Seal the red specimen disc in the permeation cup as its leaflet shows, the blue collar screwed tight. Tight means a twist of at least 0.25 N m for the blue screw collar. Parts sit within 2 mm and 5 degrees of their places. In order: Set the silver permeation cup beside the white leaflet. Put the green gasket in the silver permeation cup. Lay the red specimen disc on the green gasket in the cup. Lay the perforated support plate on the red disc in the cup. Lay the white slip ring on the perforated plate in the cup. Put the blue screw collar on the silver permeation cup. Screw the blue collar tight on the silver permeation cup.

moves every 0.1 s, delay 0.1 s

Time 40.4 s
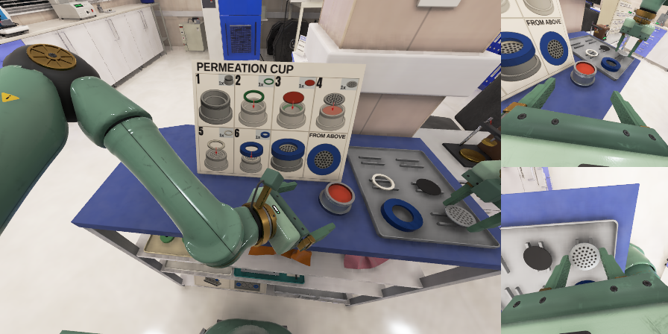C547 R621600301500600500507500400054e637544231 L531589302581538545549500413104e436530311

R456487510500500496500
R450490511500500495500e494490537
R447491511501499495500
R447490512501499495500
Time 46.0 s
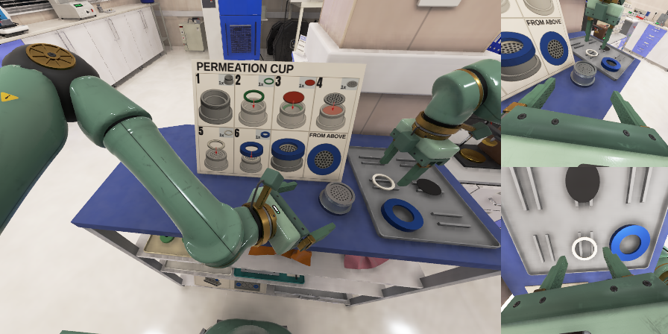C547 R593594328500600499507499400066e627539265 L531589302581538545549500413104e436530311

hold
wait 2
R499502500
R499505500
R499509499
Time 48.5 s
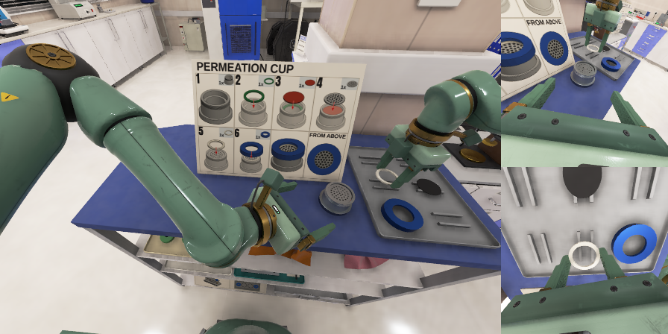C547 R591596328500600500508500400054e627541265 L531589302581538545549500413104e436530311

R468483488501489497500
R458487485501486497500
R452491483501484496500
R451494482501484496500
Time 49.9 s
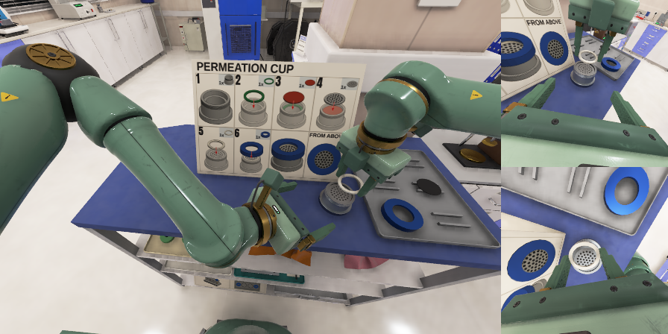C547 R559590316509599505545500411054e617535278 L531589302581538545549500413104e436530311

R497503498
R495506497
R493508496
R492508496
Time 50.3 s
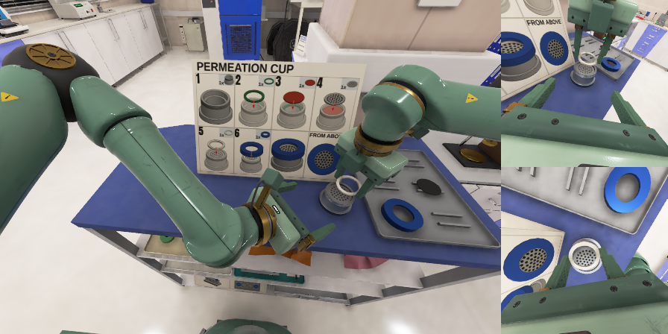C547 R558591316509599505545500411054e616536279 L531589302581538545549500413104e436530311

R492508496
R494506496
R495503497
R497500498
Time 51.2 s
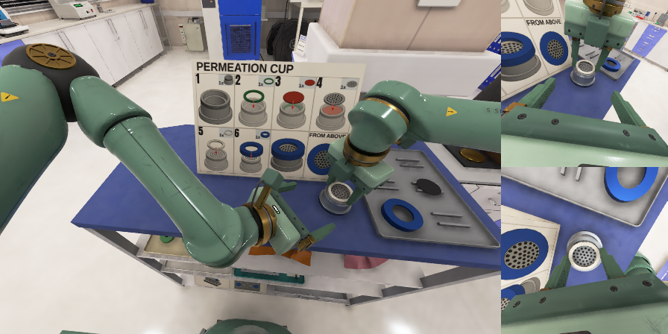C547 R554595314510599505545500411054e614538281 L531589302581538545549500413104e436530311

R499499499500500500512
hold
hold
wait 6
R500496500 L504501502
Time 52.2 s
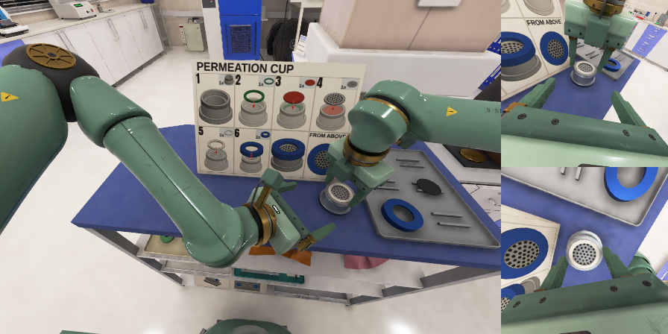C547 R554595314510599505545500411066e614538281 L531589302581538545549500413104e436530311

R501493499500499500526 L510504505
R507490498500498500500 L518508509
R514489495499496501500 L524511512
R525490492498493502500 L527512513499500500500e521511500
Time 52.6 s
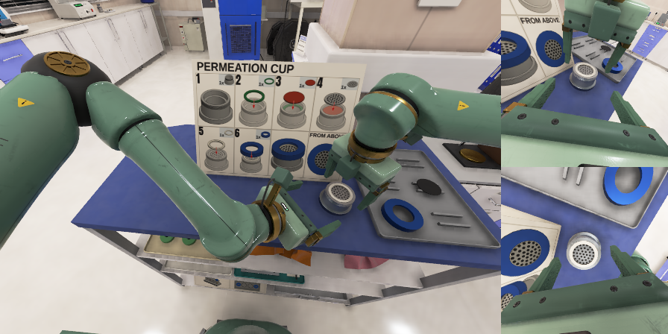C547 R556592314509599505547500412092e615537280 L537591305581538545549500413104e439532312

R535492490498489502500 L526511512e521510499
R543496487498487503500 L520508509
R547498486497486503500 L512504506
R548500486497486503500
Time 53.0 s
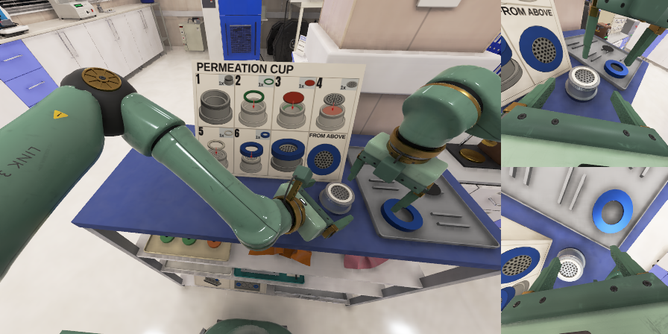C547 R571590309505600503560500420092e625536267 L546596310581538545549500413104e446537312

R545502487498486503500 L501500500
R536504489498489502500
R526505492498492501500
R514505496499496500500
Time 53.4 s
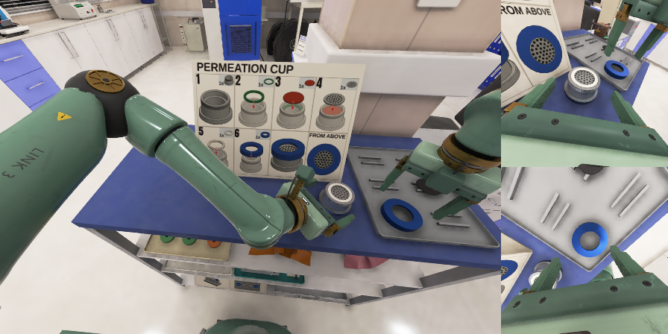C547 R588591304500600501574500433092e633538249 L547596310581538545549500413104e447538312

R507505498
hold
R500501499500500500500
hold
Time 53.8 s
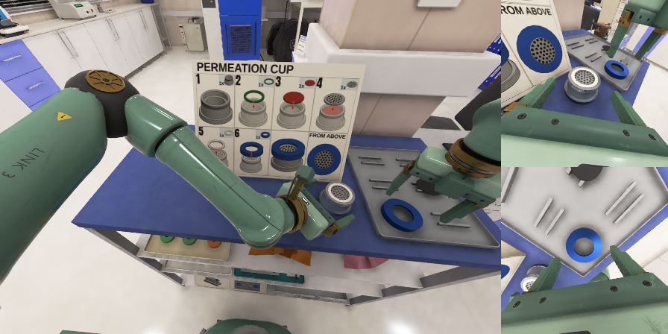C547 R591592304500600500576500435092e634539246 L547596310581538545549500413104e447538312

hold
R500499500
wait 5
L499500500
hold
hold
hold
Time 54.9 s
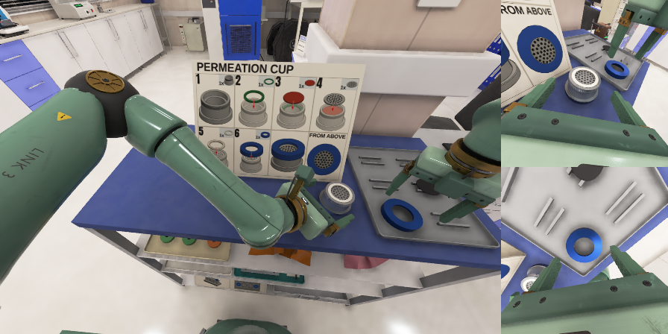C547 R591592304500600500576500435092e634539246 L547596310581538545549500413104e447538312

R500502499 L501501501
R500504500 L504504502
R500508500 L507507504
R500511500 L510510505501500499490
R500514500 L511512507
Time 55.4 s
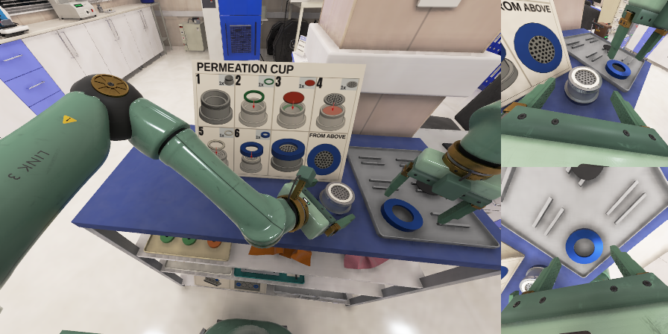C547 R591594304500600500576500435092e634540246 L549598311581538545549500413104e448539312

R500517500 L512512508
R500516500 L511510506e509506499
R500514499 L508508504
R500509499 L505504503
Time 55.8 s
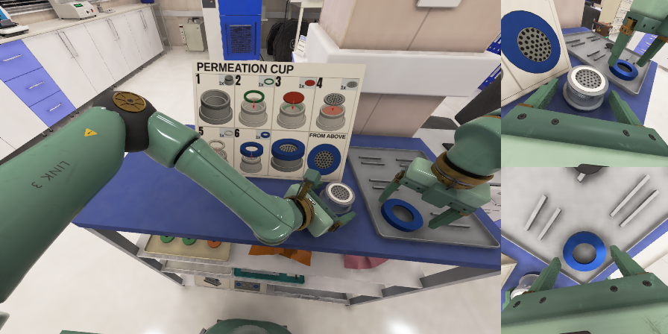C547 R591600304500600500576500435092e634542246 L553602314581537545549500413094e451545311

R500505499 L503502501
R500502500
L500500500
hold
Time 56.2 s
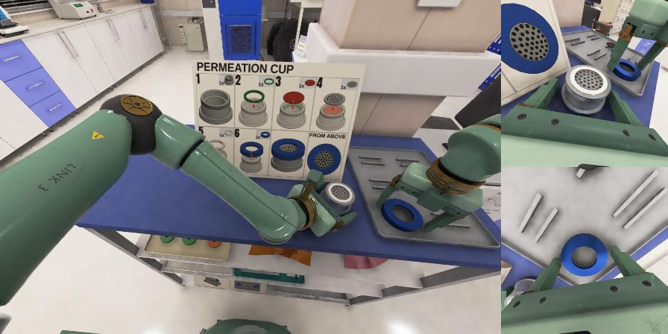C547 R591604304500600500576500435092e634543246 L555604315581537545549500413094e453546311

R499499500500500500478 L499500500500500500475
hold
hold
hold
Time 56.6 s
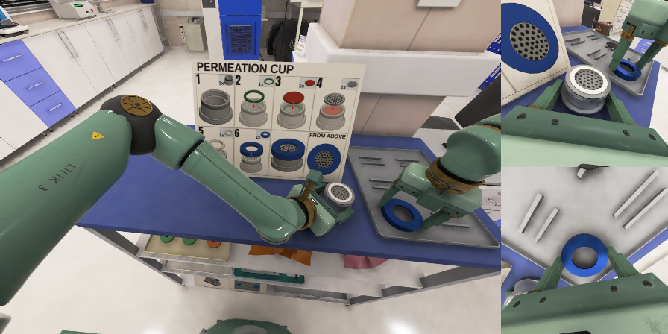C547 R591604304500600500576500435080e634543246 L555604315581537545549500413078e453546311

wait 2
R500496499
R500492499
R500485500
R499480500
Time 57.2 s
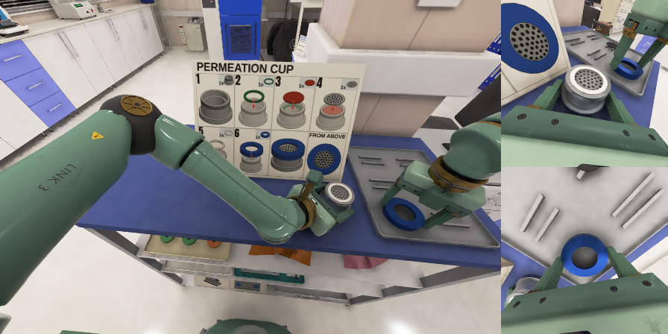C547 R591603304500600500576500435080e634542246 L555604315581537545549500413079e453546311

R496475501
R491473503
R482476506
R473481509
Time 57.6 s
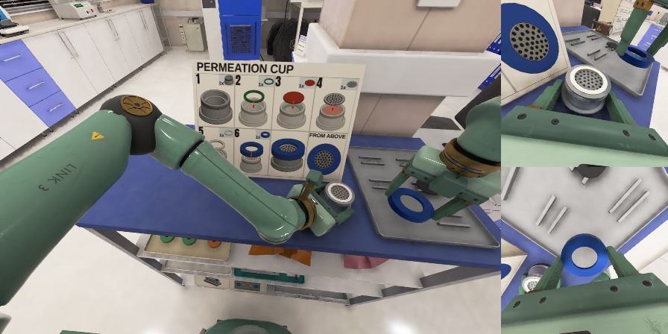C547 R589592305500600500576500435080e634540248 L555604316581537545549500413079e453546311

R462485512
R455488515
R452490516
R453492515
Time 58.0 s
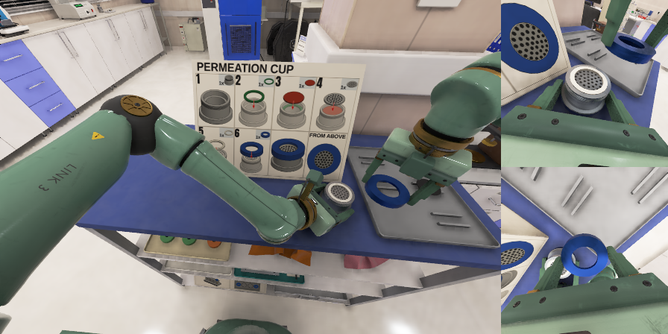C547 R572586310500600500576499435080e628536261 L555604316581537545549500413079e453546311

R460495512
R469497510
R481500506
R491502503500500500500
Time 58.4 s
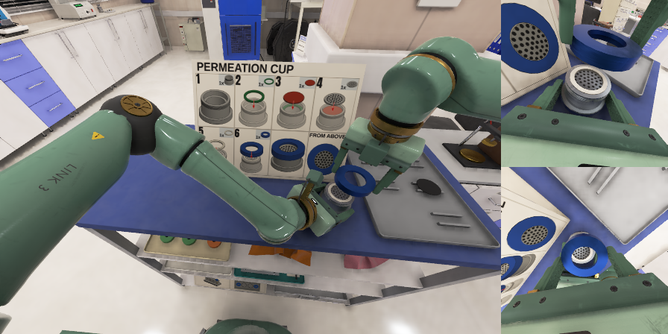C547 R557584315500600500576500435080e618534276 L555604315581537545549500413079e453546311

R497501501
R499500500
hold
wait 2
R499501499
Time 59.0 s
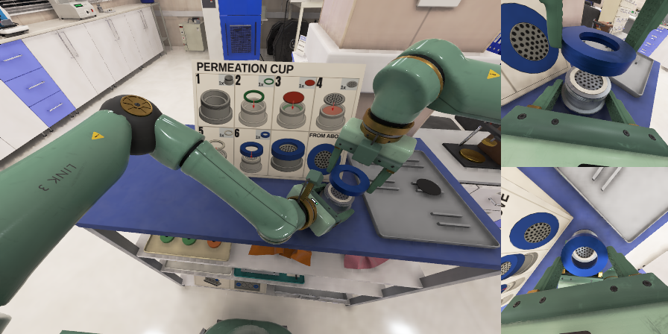C547 R556585316500600500576500435080e617534278 L555604315581537545549500413079e453546311

R499504499
R498508498
R497512497
R497514497
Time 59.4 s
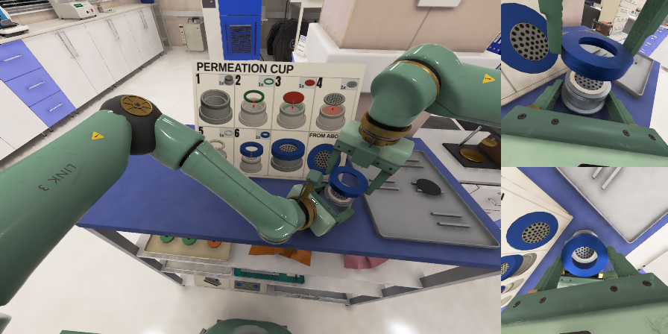C547 R555586316500600500576500434080e617535278 L555604315581537545549500413079e453546311

R497514497
R498511498
R499508499
R499505499
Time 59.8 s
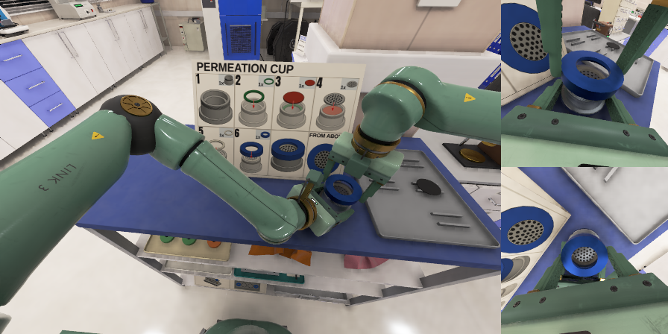C547 R554592315500600500576500435080e617538279 L555604315581537545549500413079e453546311

R499504499
hold
R500501500
hold
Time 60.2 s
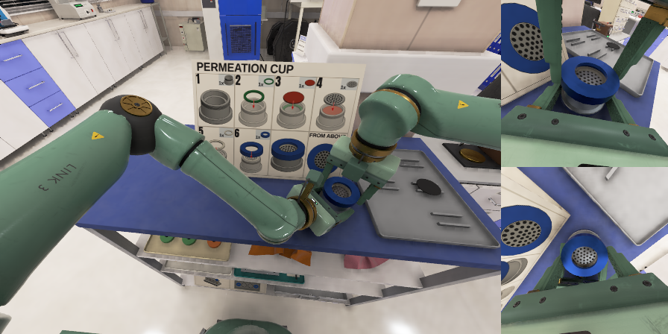C547 R554594314500600500576500435080e617539279 L555604315581537545549500413079e453546311

hold
hold
R500500500500511500500
R500500500500525500500
R500500500500539500500
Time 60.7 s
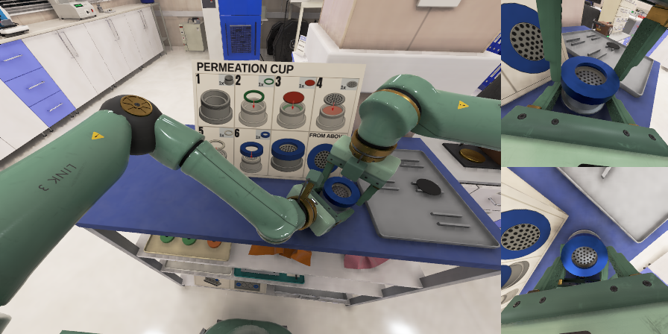C547 R554595315500600500572500430080e617539279 L555604316581537545549500413079e453546311

R500500500500549499500
R500500500500555499500
R500500500500556499500
R500500500500556500500
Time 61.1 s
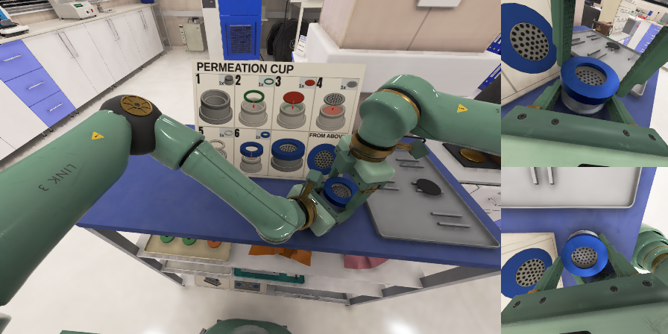C547 R554595314500600500503500400080e617543279 L555604316581537545549500413079e453546311

R500500500500556500500
R500500500500556500500
R500500500500556500500
R500500500500556499500
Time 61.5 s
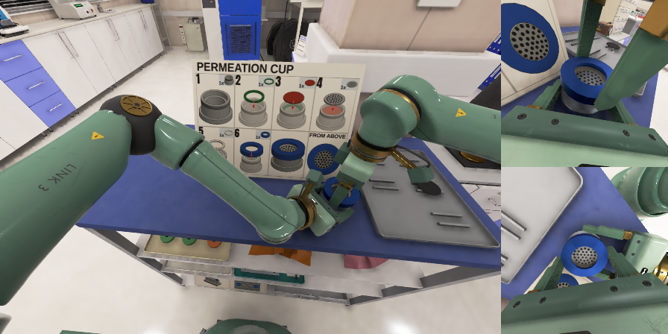C547 R554595314500600500429500430080e617547279 L555604316581537545549500413079e453546311

R500500500499556499500
R500500500500556499500
R500500500500555499500
R500500499500556499500
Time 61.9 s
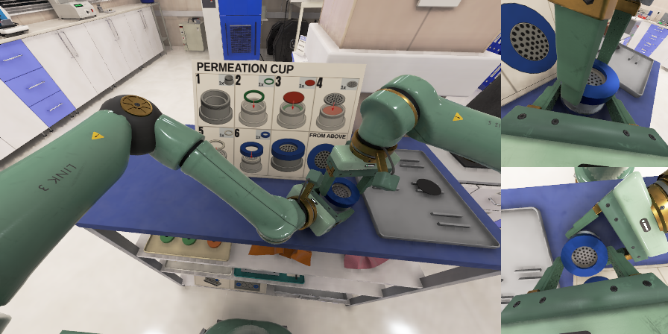C547 R554595314500600500400500504080e616552279 L555604316581537545549500413079e453546311

R500500499500556499500
R500500499499556499500
R500500499499556499500e497508501
R500500500499556499500e498502501
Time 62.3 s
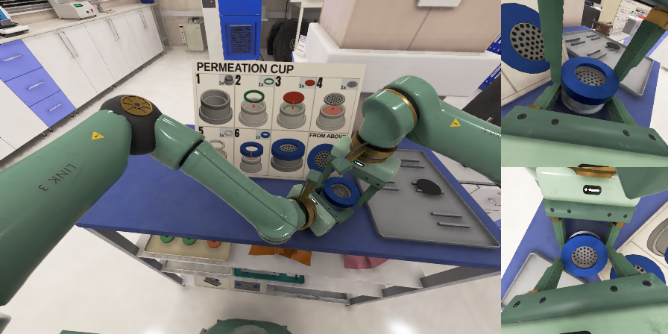C547 R554595314499600501434499576080e615557279 L555604315581537545549500413079e453546311

R500500500499556499500e498500502
R500500500499555499500e499500502
R500500499498555500500e499499501
R500500500498556500500
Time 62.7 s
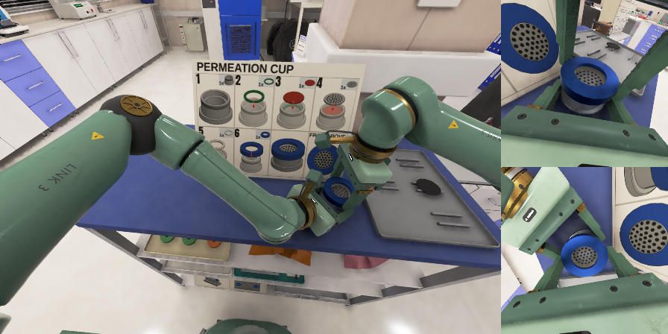C547 R554595315500600501510499600080e615558279 L555604316581537545549500413079e453546311

R500500499499554500500
R500500499499545500500
R500500500499533501514
R500500500499518501512
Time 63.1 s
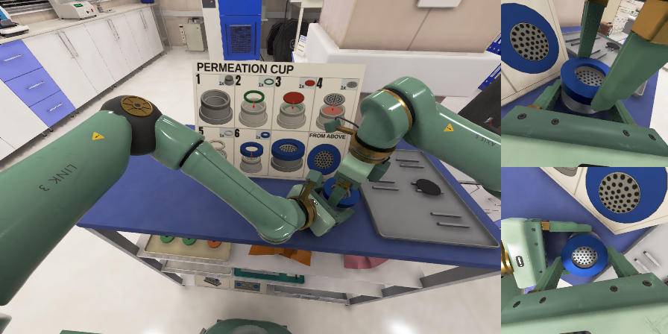C547 R554595315501600501568499573080e614561279 L555604316581537545549500413079e453546311

hold
R499500499
R499499499500498500500
R499499499500488500500
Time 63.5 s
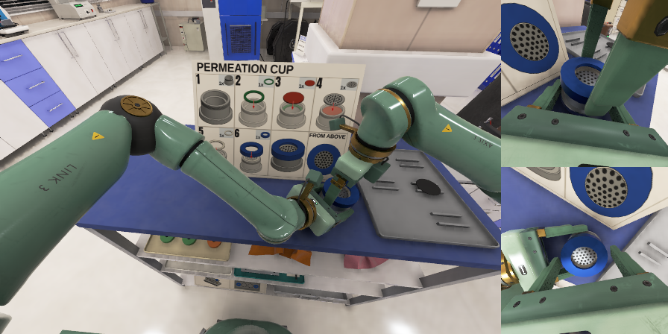C547 R554595315500600500579500561092e613562279 L555604316581537545549500413079e453546311

R500500499500476500500
R500500499500461500500
R500499499500450500500
R500499500500446501500
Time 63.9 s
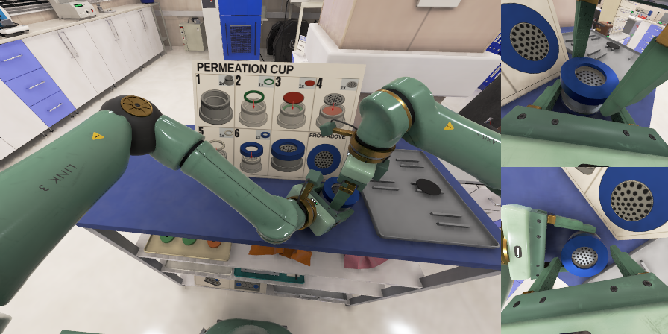C547 R554595314500600500546500589092e614560279 L555604316581537545549500413079e453546311

R500499500500445501500
R500499500500444501500
R500499499501444500500
R500500499501445500500
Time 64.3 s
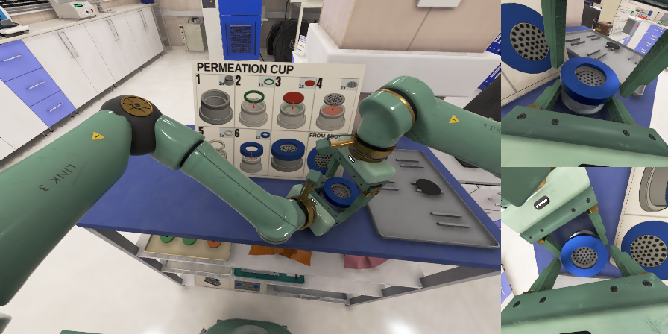C547 R554595315500600500468500595092e616554279 L555604316581537545549500413079e453546311

R500500500500445501500
R500499500500444501500
R500499500500444500500
R500499499501444500500
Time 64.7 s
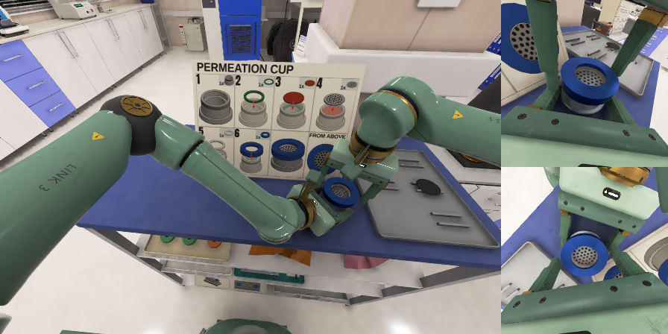C547 R554595315500600500409500541092e616548279 L555604316581537545549500413079e453546311

R499499500500444501500
R500499500500445501500
R500499500500445501500
R500500499500444500500
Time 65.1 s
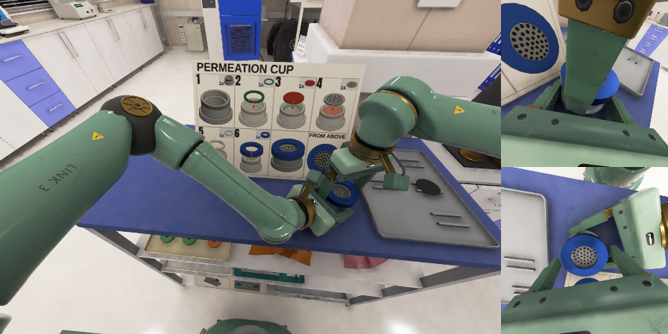C547 R554595315500600500407500463092e617544279 L555604316581537545549500413079e453546311

R500500499500444500500
R500499500500444501500
R500499500500445501500
R500499499501445501500
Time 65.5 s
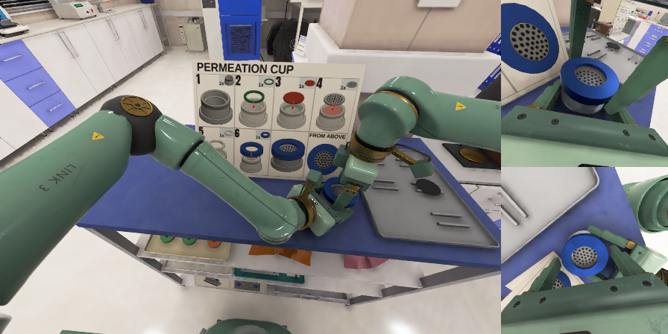C547 R554595315500600500464500407092e617539279 L555604316581537545549500413079e453546311

R499500499501444501500
R500500499500444500500
R500499500500446500500
R500499500500455500500
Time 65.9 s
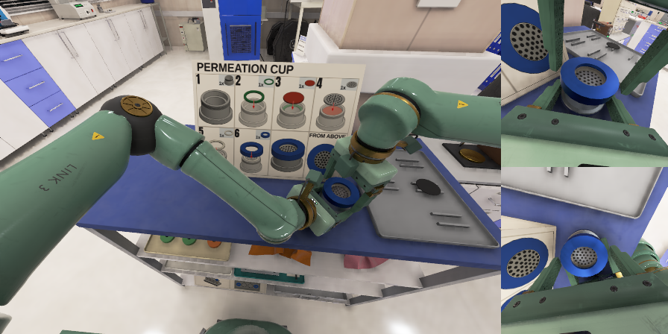C547 R554595314500600500534500406092e617536278 L555604316581537545549500413079e453546311

R500499500500467500500
R500500500500482500500
hold
hold
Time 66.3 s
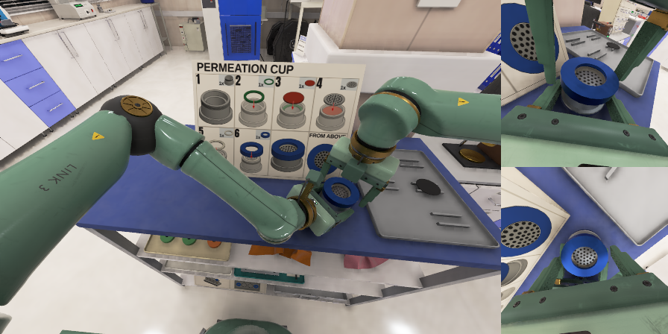C547 R554595315500600500575500434092e616534278 L555604316581537545549500413079e453546311

R499499499500501500478
hold
hold
hold
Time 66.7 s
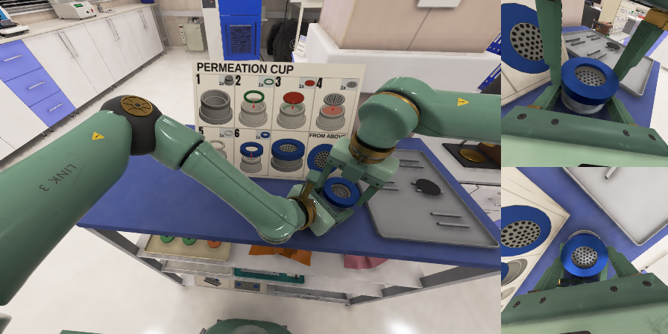C547 R554595315500600500575500434081e616534278 L555604316581537545549500413079e453546311

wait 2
R500499500500511500500
R500499500500525500500
R500499500500540500500
R500499500500550500500
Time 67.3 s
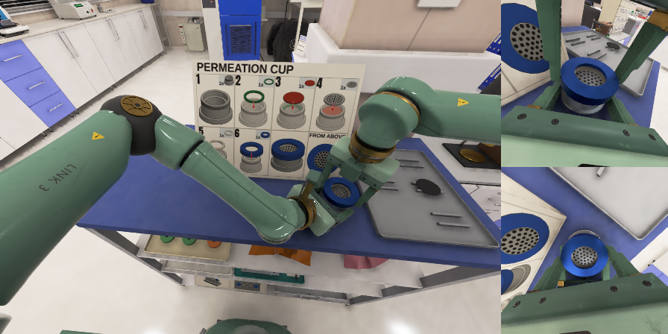C547 R554595315500600500563500422081e616534278 L555604316581537545549500413079e453546311

R500499500500554499500
R500499500500555499500
R500500499499556500500
R500500499499556500500
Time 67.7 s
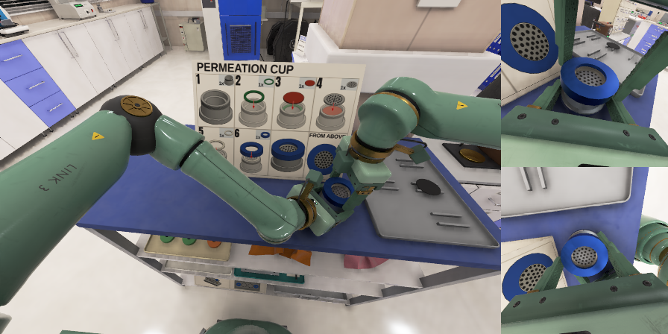C547 R554595315500600501492501400081e617538279 L555604316581537545549500413079e453546311

R500500499499556500500
R500500499499556499500
R500499499499556500500
R500499499499555500500
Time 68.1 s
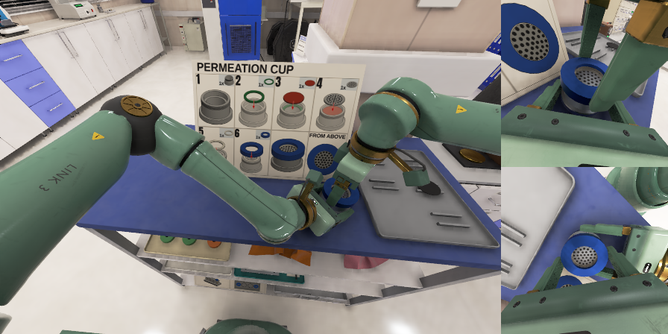C547 R554595315500600501422501438081e617542279 L555604316581537545549500413079e453546311

R500499499500555500500
R500499499500556500500
R500499499500556500500
R500500499499556500500
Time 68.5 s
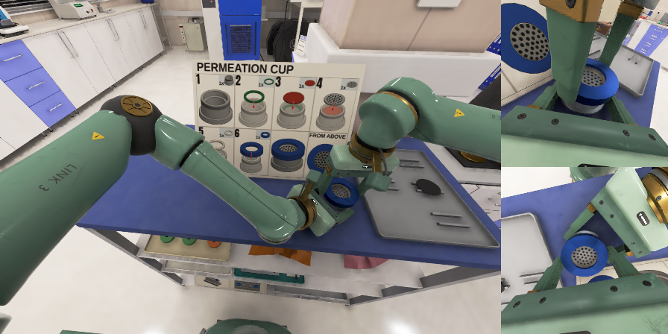C547 R554595315500600501401500514081e617546279 L555604316581537545549500413079e453546311

R500499499499556500500
R500499499500556499500
R500499499500556499500
R500499499499555499500
